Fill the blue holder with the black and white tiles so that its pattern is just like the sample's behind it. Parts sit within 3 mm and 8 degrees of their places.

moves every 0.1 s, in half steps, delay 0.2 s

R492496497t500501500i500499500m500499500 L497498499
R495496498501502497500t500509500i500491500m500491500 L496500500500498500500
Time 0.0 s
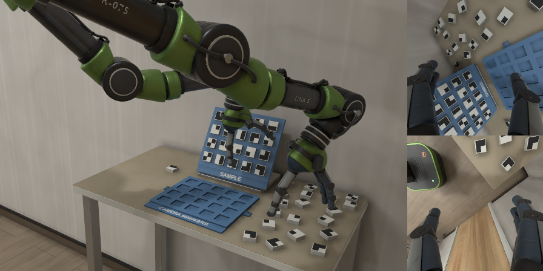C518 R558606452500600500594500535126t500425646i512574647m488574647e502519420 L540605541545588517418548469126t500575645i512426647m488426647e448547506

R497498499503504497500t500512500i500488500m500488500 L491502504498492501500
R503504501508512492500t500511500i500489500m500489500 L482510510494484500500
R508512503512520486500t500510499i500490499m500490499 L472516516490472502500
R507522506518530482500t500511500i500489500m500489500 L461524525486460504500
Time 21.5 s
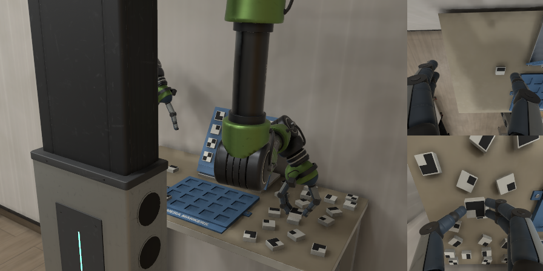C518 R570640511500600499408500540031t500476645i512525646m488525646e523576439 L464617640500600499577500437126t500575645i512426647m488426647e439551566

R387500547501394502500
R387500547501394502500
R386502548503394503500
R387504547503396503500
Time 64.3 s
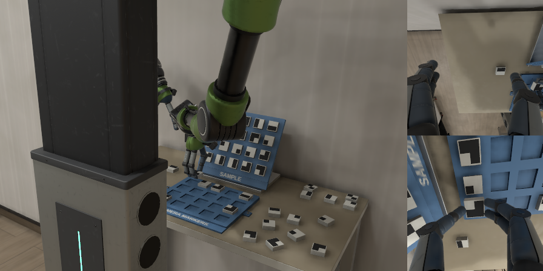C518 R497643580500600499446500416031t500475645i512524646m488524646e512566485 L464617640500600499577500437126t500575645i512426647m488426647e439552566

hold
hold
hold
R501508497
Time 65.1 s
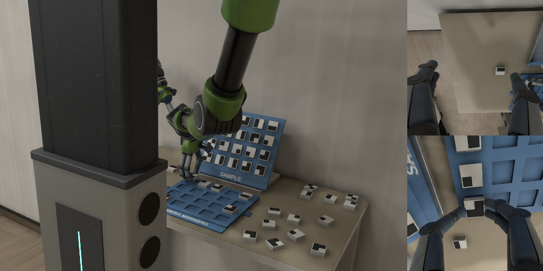C518 R495646582500600500446500416031t500475645i512524646m488524646e511564488 L464617640500600499577500437126t500575645i512426647m488426647e439552566

R501510497t500506499i500495499m500495499
Rt500502500i500498500m500498500
Rt500499500i500501500m500501500
Rt500498500i500502500m500502500
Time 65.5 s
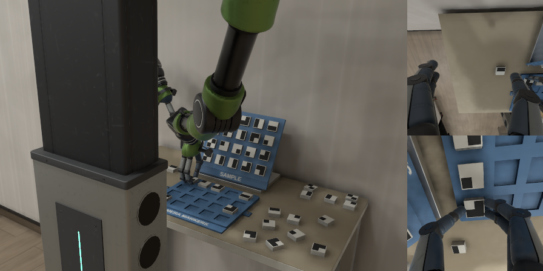C518 R495649582500600500447500415032t500475645i512524646m488524646e510563489 L464617640500600499577500437126t500575645i512426647m488426647e439552566

Rt500498500i500502500m500502500
hold
hold
Ri500502500m500502500
Rt500499500
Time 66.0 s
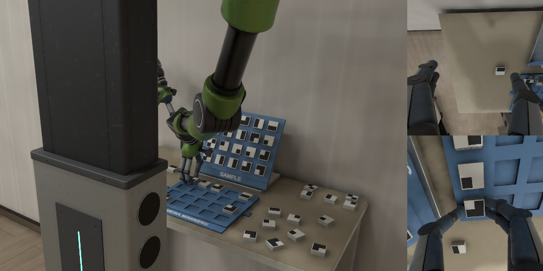C518 R495649582500600500447500415035t500473645i512526646m488525646e510563490 L464617640500600499577500437126t500575645i512426647m488426647e439552566

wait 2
Rt500498500
hold
R501496497
R501486497
R501472497
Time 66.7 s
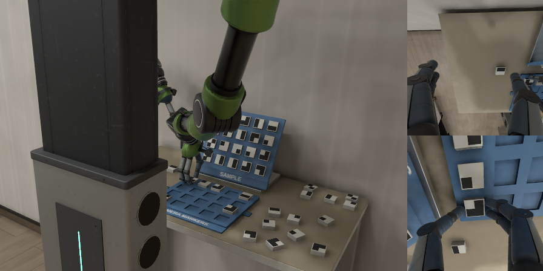C518 R495649582500600500447500415038t500471645i512527646m488527646e510563489 L464617640500600499577500437126t500575645i512426647m488426647e439552566

R499458498t500501500
R511452489
R524456475500502500500
R552464454t500498500i500503500m500503500
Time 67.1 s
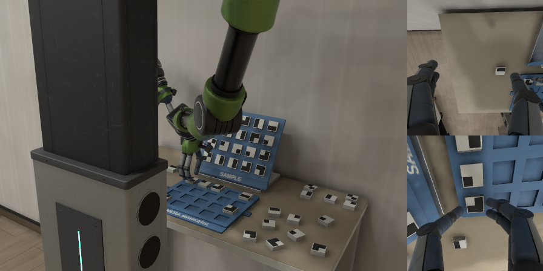C518 R495645582500600500447500415039t500471645i512527646m488527646e511564488 L464617640500600499577500437126t500575645i512426647m488426647e439552566

R580478432500504500500
R604488416500506500500
R618496408500508500500
R625498411500510500500
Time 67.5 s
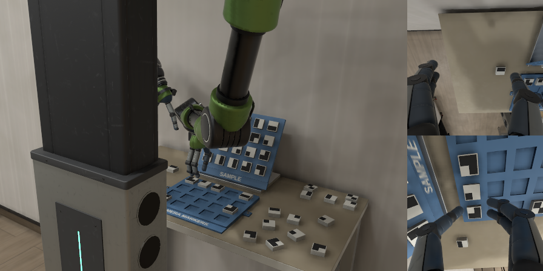C518 R504639574500600500445500416042t500470645i512529646m488529646e515569479 L464617640500600499577499437126t500575645i512426647m488426647e439552566

R632500417500514500500
R637500428500516500500
R642500441499518498500
R648498460499518498500
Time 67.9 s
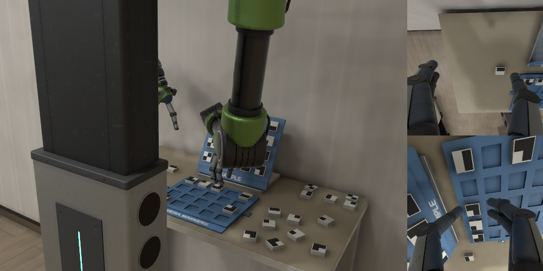C518 R522639562499600500441500419043t500470645i512530646m488530646e523574462 L464617640500600499577500437126t500575645i512426647m488426647e439552566

R651498478499520498500
R653498499499518498500
R652500517499516498500
R649498535501512497500
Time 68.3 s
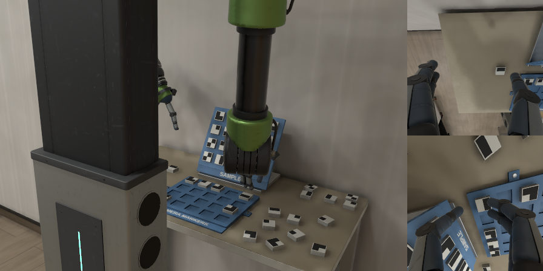C518 R550639554499600500432499427043t500470645i512530646m488530646e526575455 L464617640500600499577500437126t500575645i512426647m488426647e439551566

R644500550502510499500
R642500560
R637502569
R626506569
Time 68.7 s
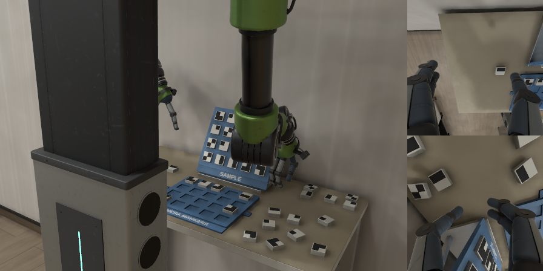C518 R575639560499600500427499432043t500470645i512530646m488530646e532573465 L464617640500600499577500437126t500575645i512426647m488426647e439551566

R609514563
R581520549
R551524529
R525520513
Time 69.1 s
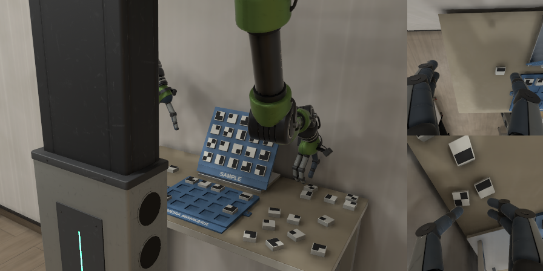C518 R596641572499600500426499433043t500470645i512530646m488530646e544566482 L464617640500600499577500437126t500575645i512426647m488426647e439552566

hold
hold
hold
Rt500499500
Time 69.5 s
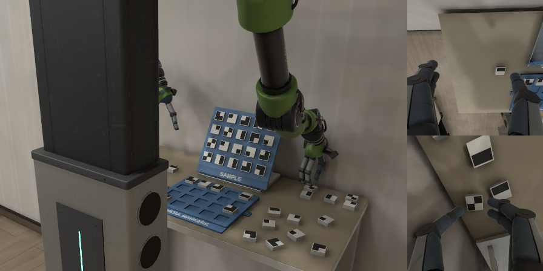C518 R601645574500600500426500433042t500470645i512530646m488530646e549561490 L464617640500600499577500437126t500575645i512426647m488426647e439552566

Rt500498501
R500502500
R500514500
R501528502497500499500
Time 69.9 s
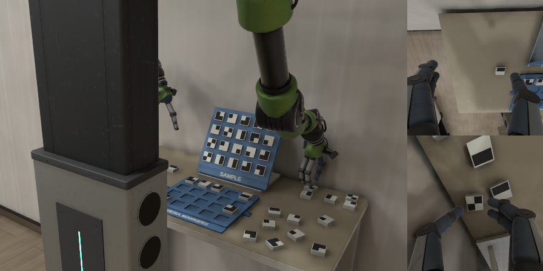C518 R601645574500600501426500433043t500469645i512530646m488530646e549561490 L464617640500600499577500437126t500575645i512426647m488426647e439552566

R501536502
R501534502t500505500i500496500m500496500
R500522500t500506499i500490500m500490500
Rt500506499i500490500
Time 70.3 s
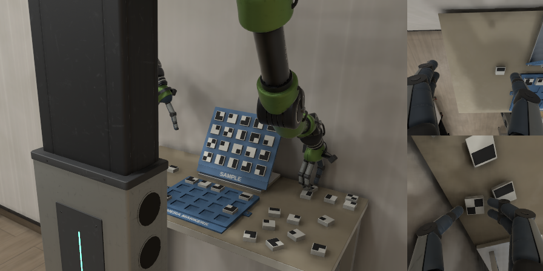C518 R601649575501600500426500433043t500470646i512530646m488530646e550559492 L464617640500600499577500437126t500575645i512426647m488426647e439552566

R499502498t500506499i500495500m500495500
Rt500503500i500500499m500500499
Rt500506498i500498499m500498499
Rt500509497i500494498m500494498
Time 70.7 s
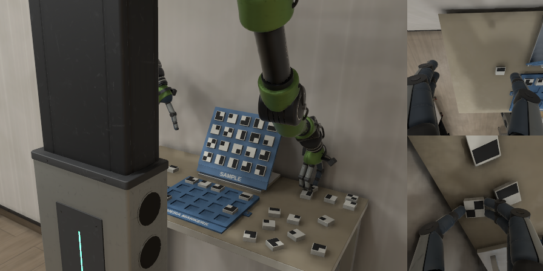C518 R601651575501600500426500433032t500474646i512524647m488524647e551558494 L464617640500600499577500437126t500575645i512426647m488426647e439552566

hold
Ri500493498m500493498
hold
hold
Rt500506499i500494499m500494499
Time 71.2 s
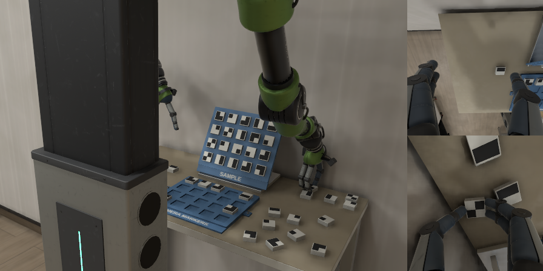C518 R601651575501600500426500433031t500476645i512525646m488525646e551558494 L464617640500600499577500437126t500575645i512426647m488426647e439552566

R501496497t500505499i500495499m500495499
R501488497
R501478497
R499464498
R496454495500502500500t500507498
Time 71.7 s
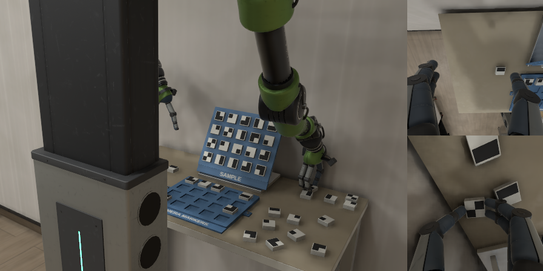C518 R601651575500600499426500433032t500475645i512524646m488524646e551558494 L464617640500600499577500437126t500575645i512426647m488426647e439552566

R483450485500508500500i500494499m500494499
R464452472500518500500t500508498
R432464450500534500500t500507499
R401476433500548500500t500507498i500493498
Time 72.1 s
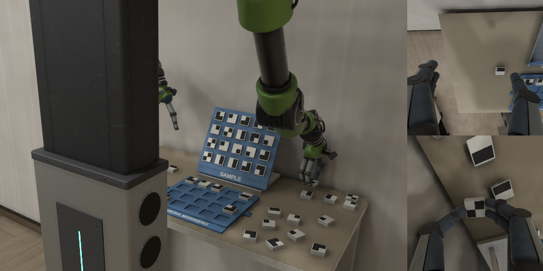C518 R600645575500600500425500434032t500476645i512525646m488525646e548561490 L464617640500600499577500437126t500575645i512426647m488426647e439552566

R378490421500560500500t500508498m500493498
R367496419500564500500
R358500425498564501500
R353500433498562501500
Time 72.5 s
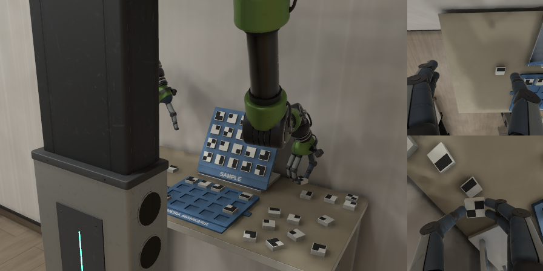C518 R586640565500600500412500453031t500476645i512524646m488524646e538569478 L464617640500600499577500437126t500575645i512426647m488426647e439552566

R349500448498560501500
R346500462499558503500
R342500479499556503500
R340500495499552503500
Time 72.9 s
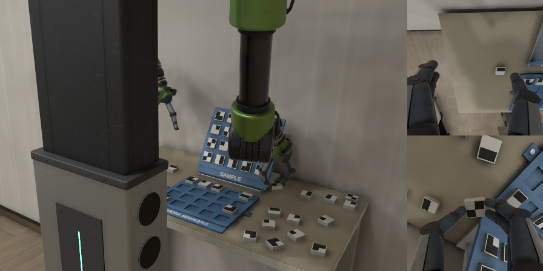C518 R562640554501600500401501488031t500476645i512524646m488524646e529573467 L464617640500600499577500437126t500575645i512426647m488426647e439551566

R340502510498550501500
R341500525498546501500
R343502535498546501500
R349504543499544503500
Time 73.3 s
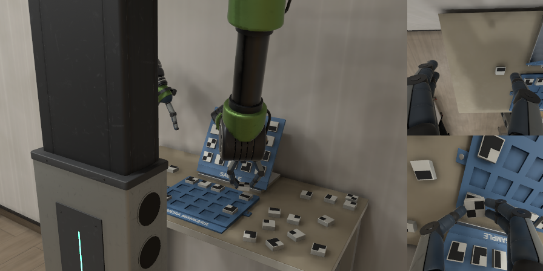C518 R535640553500600501402500519031t500476645i512524646m488524646e523573470 L464617640500600499577500437126t500575645i512426647m488426647e439551566

R364510543499542503500
R386516539499536503500
R422520526499526503500
R454522515501516502500
